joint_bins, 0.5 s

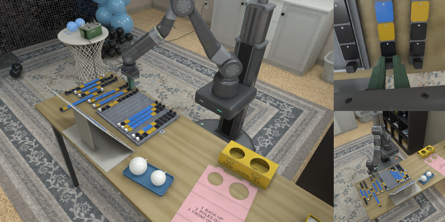R joints 39 47 80 0 53 -39, 435 -393 21, 0 0 -100, -2 -100 0, 11. Torso joints 337. Base. Camera 1175 572 841, -57 -52 -64, -69 72 2

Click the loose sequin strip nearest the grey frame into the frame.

118 100 149 138 123 130 0 128 128 128 128
